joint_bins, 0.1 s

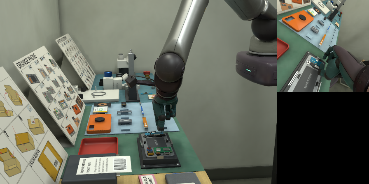R joints -29 58 14 84 139 -69 -25, 479 217 39, 0 5 -100, 0 -100 -5, 9, tips 18 30 106, 18 64 108, 7 43 73, -10 40 66, -21 39 59. Torso joints 720. Base. Camera 589 1148 406, -5 -97 -25, -100 6 -2

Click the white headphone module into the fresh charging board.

132 124 125 135 127 133 126 22 129 129 128 128 128 128 128 128 128 128 128 128 128 128 128 128 128 128 128
